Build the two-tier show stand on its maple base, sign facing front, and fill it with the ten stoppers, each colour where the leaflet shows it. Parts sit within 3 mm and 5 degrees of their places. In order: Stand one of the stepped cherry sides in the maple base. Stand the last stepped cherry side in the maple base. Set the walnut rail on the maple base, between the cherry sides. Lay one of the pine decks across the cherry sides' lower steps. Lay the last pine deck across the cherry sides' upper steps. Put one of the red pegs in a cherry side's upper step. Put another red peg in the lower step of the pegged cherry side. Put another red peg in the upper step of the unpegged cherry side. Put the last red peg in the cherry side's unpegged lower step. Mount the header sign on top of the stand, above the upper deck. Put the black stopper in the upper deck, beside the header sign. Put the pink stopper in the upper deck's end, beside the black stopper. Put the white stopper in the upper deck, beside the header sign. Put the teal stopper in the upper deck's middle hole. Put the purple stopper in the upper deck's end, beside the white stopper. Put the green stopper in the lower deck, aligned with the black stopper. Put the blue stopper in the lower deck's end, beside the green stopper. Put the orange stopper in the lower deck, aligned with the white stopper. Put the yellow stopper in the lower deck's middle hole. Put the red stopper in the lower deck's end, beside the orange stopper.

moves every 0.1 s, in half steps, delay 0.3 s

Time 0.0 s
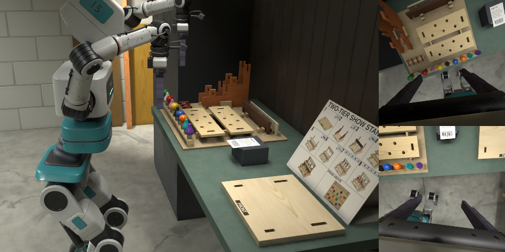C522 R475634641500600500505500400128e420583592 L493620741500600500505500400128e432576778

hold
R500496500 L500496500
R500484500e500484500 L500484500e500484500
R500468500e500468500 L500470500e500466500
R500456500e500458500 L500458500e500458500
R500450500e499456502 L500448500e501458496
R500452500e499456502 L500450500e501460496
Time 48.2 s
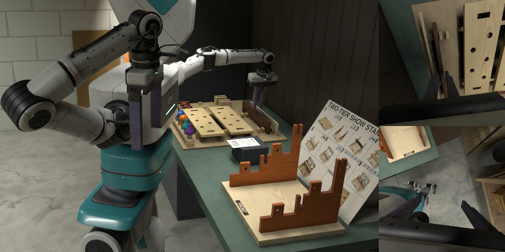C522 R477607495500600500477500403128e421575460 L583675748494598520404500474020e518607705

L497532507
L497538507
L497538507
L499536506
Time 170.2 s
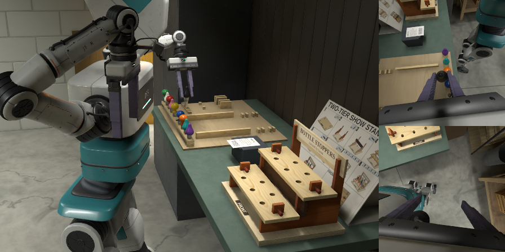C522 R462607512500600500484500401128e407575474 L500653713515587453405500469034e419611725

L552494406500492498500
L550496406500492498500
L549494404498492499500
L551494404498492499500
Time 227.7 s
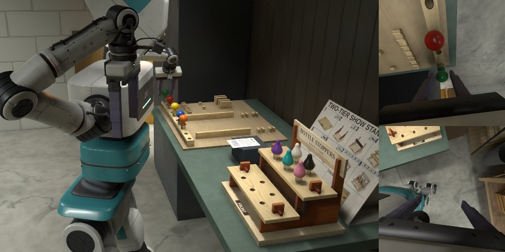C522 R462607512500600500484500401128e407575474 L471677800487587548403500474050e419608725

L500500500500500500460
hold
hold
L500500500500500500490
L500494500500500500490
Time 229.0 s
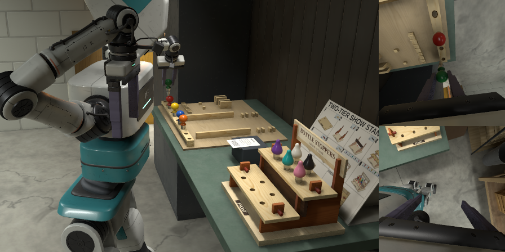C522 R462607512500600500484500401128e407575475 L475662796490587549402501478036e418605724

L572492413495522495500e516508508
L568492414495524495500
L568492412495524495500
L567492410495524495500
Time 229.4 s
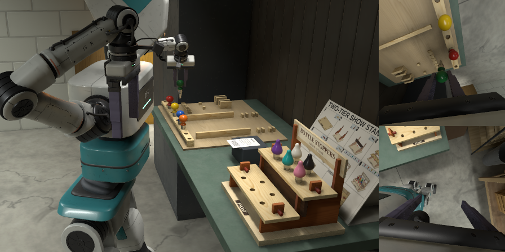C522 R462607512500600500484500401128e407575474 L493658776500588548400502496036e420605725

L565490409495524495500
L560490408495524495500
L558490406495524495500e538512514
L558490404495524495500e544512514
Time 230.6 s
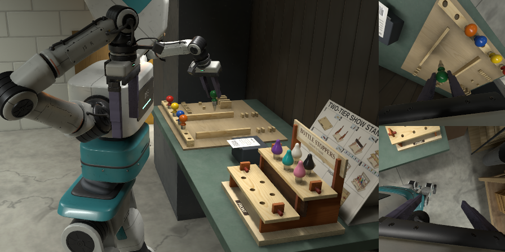C522 R462607512500600500484500401128e407575474 L532651713533589531414514550036e447609732

L539488396499522496500
L537490397501522496500
Re502500500 L535490397501522496500e600508462
L531488396501522496500e598502454
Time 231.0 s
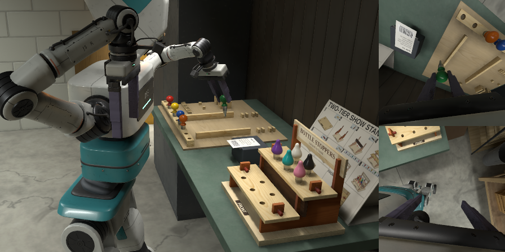C522 R462607512500600500484500401128e407575474 L541649690541588524425518564036e467612731

L530488394501520498500e600500446
Re500500500 L528490393503520497500e590486438
L529488395503520497500e577462435
L527488395503520497500e563450438
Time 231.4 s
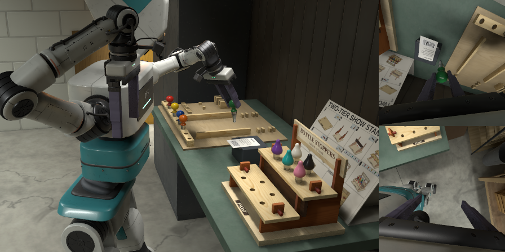C522 R462607512500600499484500401128e407575474 L549646667547587518437519575036e490614723

L522488394504520499500e556440431
L522490394504520499500e548438425
L522488394504518499500e547454419
L520490393504518501500e545472413
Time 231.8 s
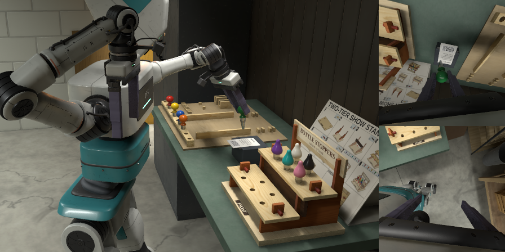C522 R462607512500600500484500401128e407575474 L555644643550585514449516584036e509607708

L518490393504518501500e533462414
L518488393504518499500e524462412
L516488393506518501500e523476406
L516492393507520503500e519486405
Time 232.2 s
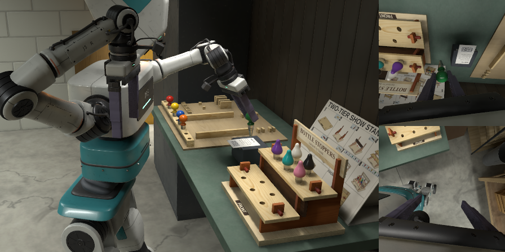C522 R462607512500600499484500401128e407575474 L560642620551585511461512591036e520596689

L515494392504520501500
L515494392504518501500
L514498392504518501500
L514506392502518501500
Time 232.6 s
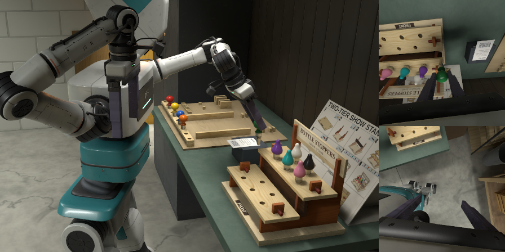C522 R462607511500600499484500401128e407575474 L564640596551586508474506596036e525590668

L513524398502518501500
L512542405502518501500
L511556409502518500500
L509562416500516500500
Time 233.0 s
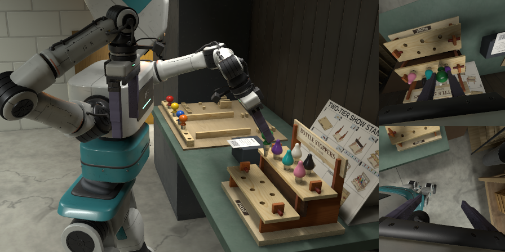C522 R462607511500600499484500401128e407575474 L567640572550586505486502599036e526590645

L507558435500512500500
L506546455500508500500
L505526476498506500500
L503510493
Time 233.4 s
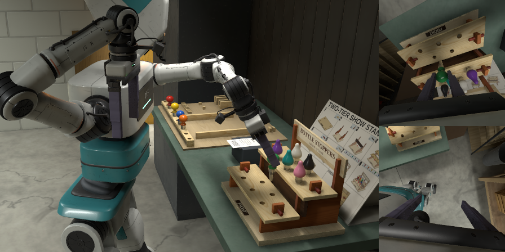C522 R462607511500600500484500401128e407575474 L569653553550587501498500600036e523597628

hold
hold
L500508500
L500518500
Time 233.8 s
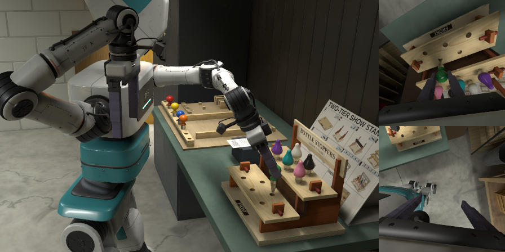C522 R462607512500600500484500401128e407575474 L569657548550587499502500600036e522601622

L500526500
L498530500
L500526502
L500520502
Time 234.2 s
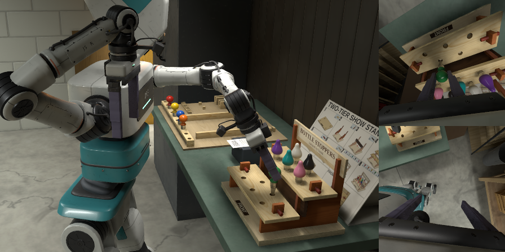C522 R462607511500600500484500401128e407575474 L569660548550587499502500600036e522602623

L500514500
L500506500
L500502500
hold
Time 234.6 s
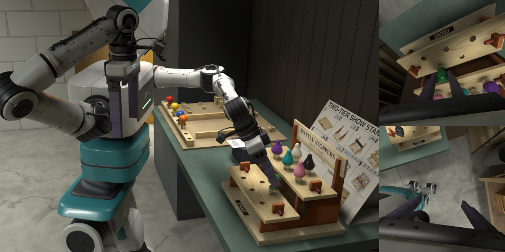C522 R462607512500600500484500401128e407575474 L569666548550587499502500600036e523605623

hold
hold
L500500500500500498514
hold
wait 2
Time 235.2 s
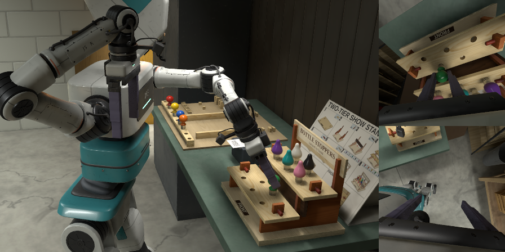C522 R462607511500600500484500401128e407575474 L569666548550587499502500600036e523606623

hold
hold
L492486502
L481462505500498502500
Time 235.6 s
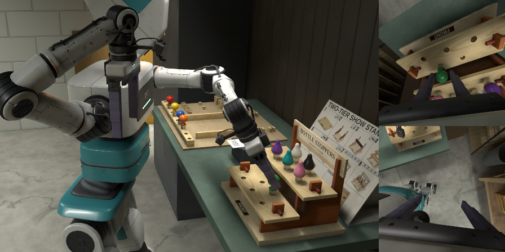C522 R462607511500600500484500401128e407575474 L569666548550586499502500600050e523606623

L471448525501492504500
L466450557500484508500
L466466584499478513500
L468488600500474516500e519484574
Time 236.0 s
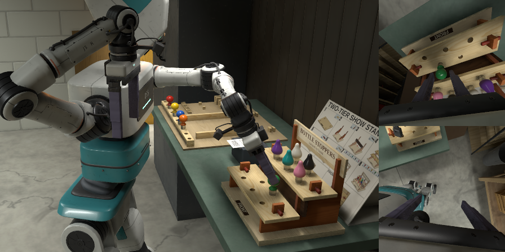C522 R462607511500600500484500401128e407575474 L566661549550587499500500600050e523604624

L467502604500470518500
L465508605498470519500
L463510605496470517500
L463510605496470517500e503490590
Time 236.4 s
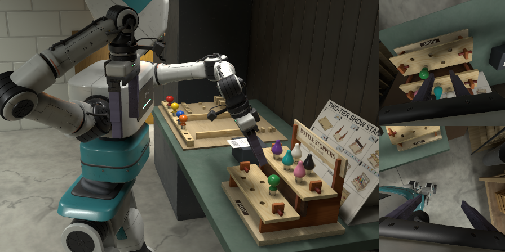C522 R462607512500600500484500401128e407575474 L560655565543590505486501599050e527599637

L461510604496470517500e495484594
L458510600496470517500e492500596
L458510600494470518500
L456510601492470518500
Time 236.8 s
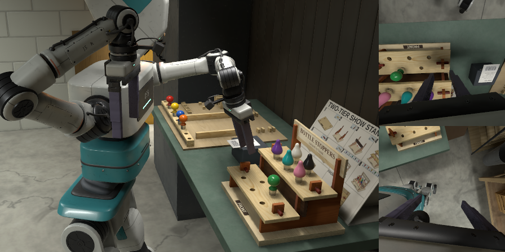C522 R462607512500600500484500401128e407575474 L551656591528595510462501592050e529599656

L456508599492470516500
L455508597492470516500
L455508597492470516500
L455510597491470514500
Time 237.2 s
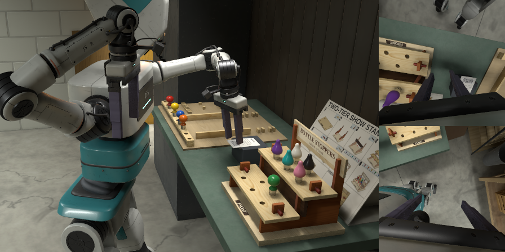C522 R462607512500600500484500401128e407575474 L542658613514599508442501582050e526601678

L453510595489470513500e423516602
L452508593489470513500e410512599
L454506593488470511500
L454508593486470511500
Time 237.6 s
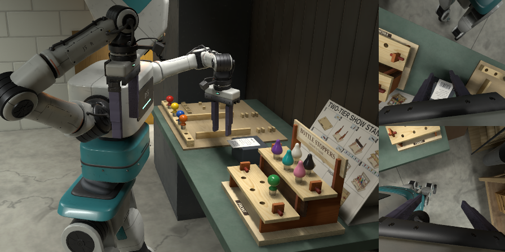C522 R462607511500600500484500401128e407575474 L533660631504600503427501569050e515606701

L454508593486472511500
L456506593488472509500
L456506591487470507500
L456506591485470508500
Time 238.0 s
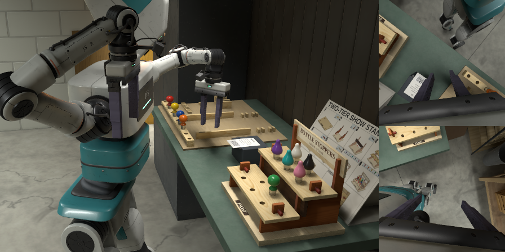C522 R462607512500600500484500401128e407575474 L522661655496600491412501547050e491610722

L458506592485472506500
L458506592487472505500
L458506590487472505500
L460506592484472504500
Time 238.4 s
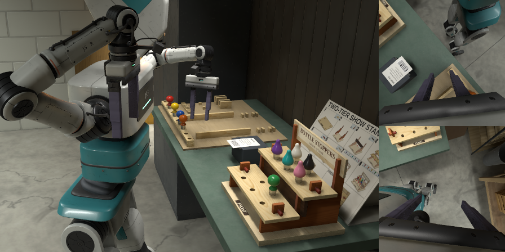C522 R462607512500600500484500401128e407575474 L512663675495597478404501526050e460614732

L462504591484472502500
L462504591486472501500
L462506593486472501500e441516477
L464508593485470499500e452508479
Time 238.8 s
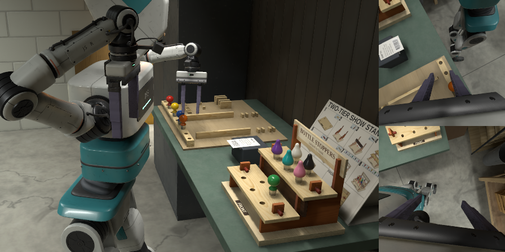C522 R462607511500600500484500401128e407575474 L502664695499594465400500505050e433616730

L470510581487474499500e461494483
L476516563489478498500e474500488
L487514540494486499500
L495508515
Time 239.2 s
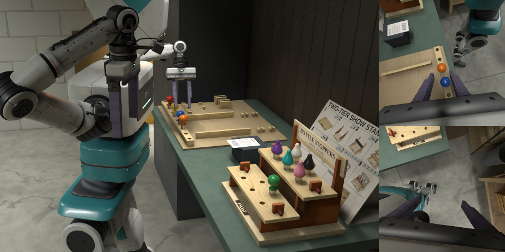C522 R462607512500600500483500401128e407575474 L494665716508589454402500482050e419618725

L500502502
hold
L500500500
L501510494
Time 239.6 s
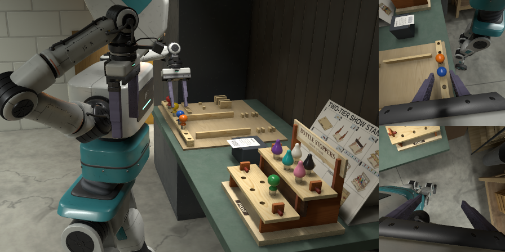C522 R462607512500600500484500401128e407575475 L491667723513586451403500474050e416619723

L504530483
L507540476
L507542476
L504532483
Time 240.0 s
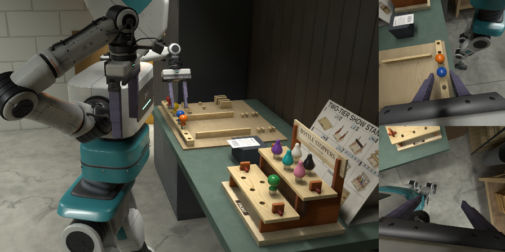C522 R462607512500600500484500401128e407575475 L492669722512587451403500474050e416619723

L503514493
hold
L500500500
hold
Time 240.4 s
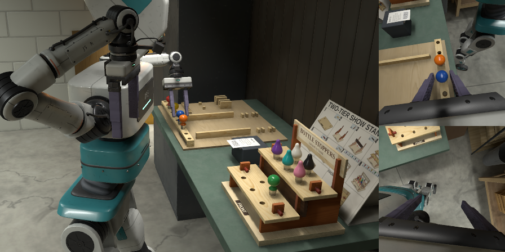C522 R462607512500600500484500401128e407575475 L493677717512587451403499475050e415620723

L500500500500500500460
L500500500500500500460
L500500500500500500460
hold
L500500500500500500463
hold
L498484500
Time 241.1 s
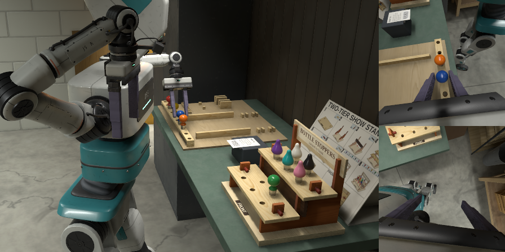C522 R462607512500600500484500401128e407575475 L493677717512587452403500474044e415620723

L498456500500502500500
L503428495
L507408486
L513404470e515468511
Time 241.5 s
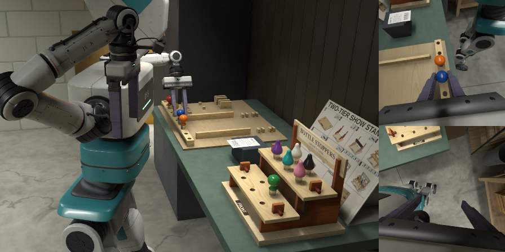C522 R462607512500600500484500401128e407575475 L493676717512587451403500474036e415620723

Re498498499 L524410453e521464511
L534432434
L542462416
L545486405
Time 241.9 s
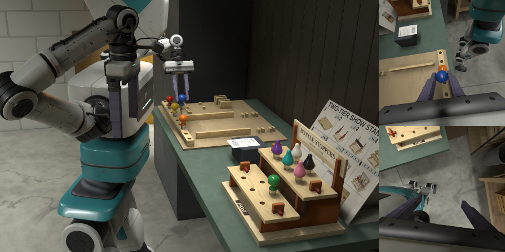C522 R462607512500600500484500401128e407575475 L495655713512587452403500475036e417615724

L543498404
L543502402
L543506402
L542506400
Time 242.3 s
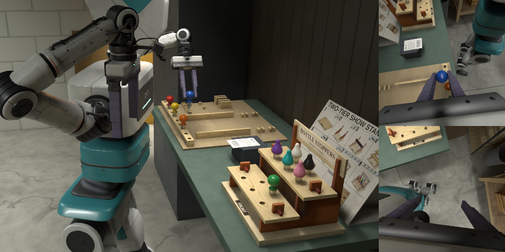C522 R462607512500600500484500401128e407575475 L504647694511587452403499475036e424611727

L540504400
L538504401
L538506399
L538506399
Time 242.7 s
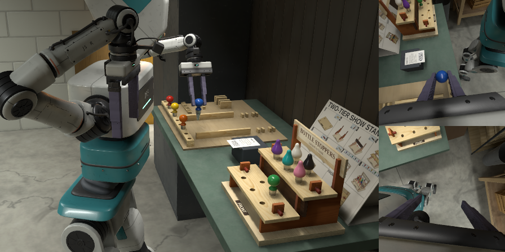C522 R462607512500600500484500401128e407575475 L513648672511587452403499476036e436610731

L538504399
L535504397
L535504397
Re498500500 L535504397e621514455
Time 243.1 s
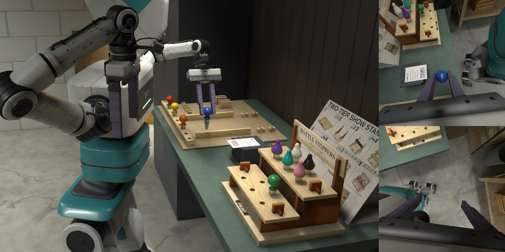C522 R462607512500600500484500401128e407575475 L522650650511587452403499475036e458611733

L533504398e614506444
L531504398
L533504398
L533506398
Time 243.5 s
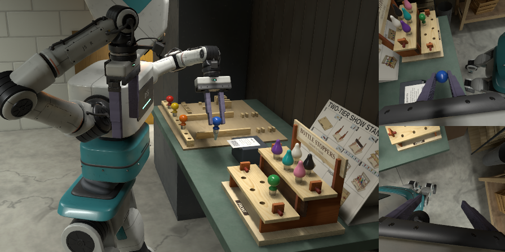C522 R462607512500600500484500401128e407575475 L529651627511587452403499476036e486615725

L533506398
L533504398
L533504398e560494408
L534504400e550492408
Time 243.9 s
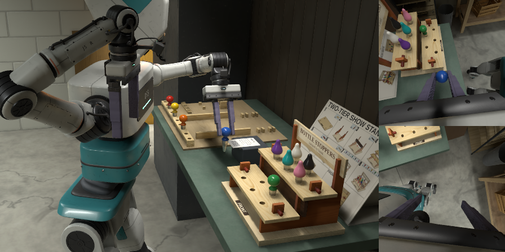C522 R462607512500600500484500401128e407575475 L536652604511587452403499476036e509616709

L534504400e542494408
L534506400e535496403
L534506400500500498500e528492403
L536504399
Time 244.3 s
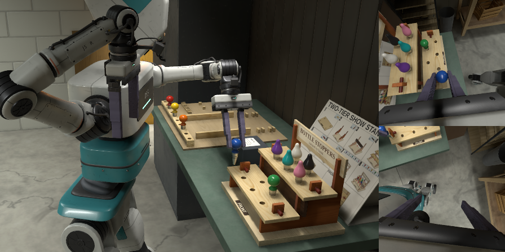C522 R462607511500600499484500401128e407575475 L543653581511587452403499476036e523615688

L538504399
L538506399
L536506401
L535510412
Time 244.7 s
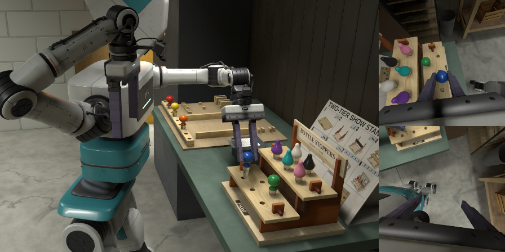C522 R462607511500600499484500401128e407575475 L549654561511587452403499476036e530614666

L529514431
L521512458
L513506485
hold
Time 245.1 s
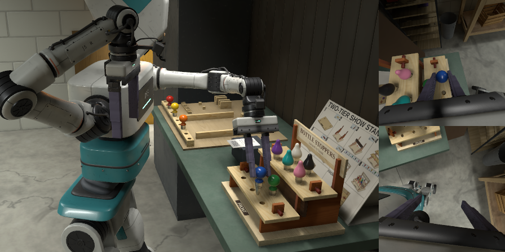C522 R462607511500600499484500401128e407575475 L556656539510587452403498476036e529614643

hold
hold
L500500500
L500502500
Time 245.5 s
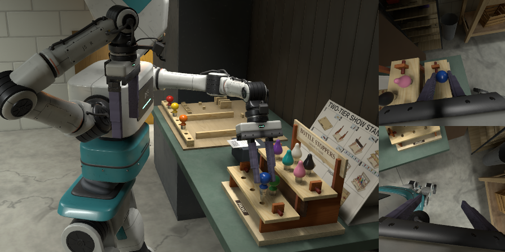C522 R462607512500600500484500401128e407575475 L558658534512587451403499476036e528614637

L500508500
L500518500500500502500
L500526500
L500530500e501508504
L500526502
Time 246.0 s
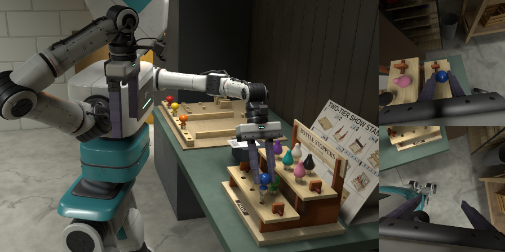C522 R462607512500600500484500401128e407575475 L558658534512587451403499476036e528615637

L502518501
L500512500
L500508500
hold
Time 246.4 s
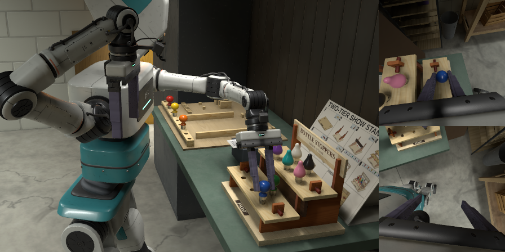C522 R462607511500600500484500401128e407575475 L559665534511587452403499475036e528617637

hold
L498502500502500500514
hold
hold
hold
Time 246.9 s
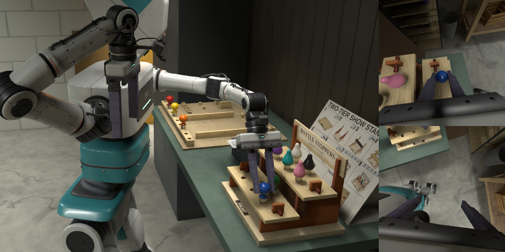C522 R462607512500600500484500401128e407575475 L559666534511587451403499476036e528618637

L500502500
hold
L499486506
L496460519
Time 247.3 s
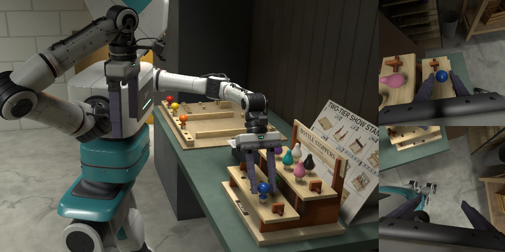C522 R462607512500600500484500401128e407575475 L558666534512587452403499475050e528618637

L491444541
L487444565502500501500
L483462586
L480486597504500501500
